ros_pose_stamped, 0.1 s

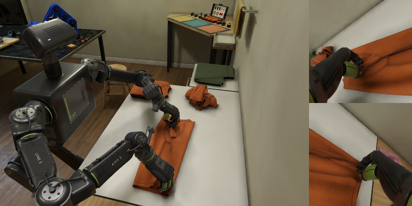R 520 -153 30, -5 0 -100, 99 -9 -5, 0, tips 16 43 123, 21 57 125, 4 53 124, -12 50 122, -27 53 109. L 478 174 39, -6 -2 -100, -95 -30 6, 0, tips 16 -45 121, 21 -58 125, 4 -56 124, -12 -52 121, -28 -54 109. Base. Camera 649 -694 776, -23 80 -56, 96 27 -2
right_pose: {position: {x: 0.5201, y: -0.1534, z: 0.0303}, orientation: {x: -0.738, y: -0.674, z: 0.019, w: 0.018}}
right_gripper: {position: 0.0000}
right_thumb: {thumb_x: 0.0159, thumb_y: 0.0429, thumb_z: 0.1230}
right_index: {index_x: 0.0206, index_y: 0.0568, index_z: 0.1255}
right_middle: {middle_x: 0.0041, middle_y: 0.0534, middle_z: 0.1237}
right_ring: {ring_x: -0.0124, ring_y: 0.0504, ring_z: 0.1220}
right_little: {little_x: -0.0272, little_y: 0.0528, little_z: 0.1094}
left_pose: {position: {x: 0.4785, y: 0.1735, z: 0.0392}, orientation: {x: 0.805, y: -0.593, z: -0.020, w: 0.025}}
left_gripper: {position: 0.0000}
left_thumb: {thumb_x: 0.0158, thumb_y: -0.0446, thumb_z: 0.1214}
left_index: {index_x: 0.0210, index_y: -0.0578, index_z: 0.1253}
left_middle: {middle_x: 0.0040, middle_y: -0.0556, middle_z: 0.1242}
left_ring: {ring_x: -0.0122, ring_y: -0.0521, ring_z: 0.1214}
left_little: {little_x: -0.0279, little_y: -0.0536, little_z: 0.1093}
base: {forward: 0.0000, left: 0.0000, turn_left: 0.000}

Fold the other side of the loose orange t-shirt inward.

right_pose: {position: {x: 0.5222, y: -0.1541, z: 0.0332}, orientation: {x: -0.738, y: -0.674, z: 0.019, w: 0.018}}
right_thumb: {thumb_x: 0.0170, thumb_y: 0.0577, thumb_z: 0.1169}
right_index: {index_x: 0.0203, index_y: 0.0455, index_z: 0.1215}
right_middle: {middle_x: 0.0038, middle_y: 0.0514, middle_z: 0.1228}
right_ring: {ring_x: -0.0124, ring_y: 0.0503, ring_z: 0.1220}
right_little: {little_x: -0.0271, little_y: 0.0528, little_z: 0.1094}
left_pose: {position: {x: 0.4816, y: 0.1731, z: 0.0441}, orientation: {x: 0.802, y: -0.596, z: -0.018, w: 0.022}}
left_thumb: {thumb_x: 0.0172, thumb_y: -0.0550, thumb_z: 0.1172}
left_index: {index_x: 0.0206, index_y: -0.0479, index_z: 0.1218}
left_middle: {middle_x: 0.0042, middle_y: -0.0522, middle_z: 0.1226}
left_ring: {ring_x: -0.0123, ring_y: -0.0528, ring_z: 0.1214}
base: {forward: 0.0002, left: -0.0001, turn_left: 0.000}
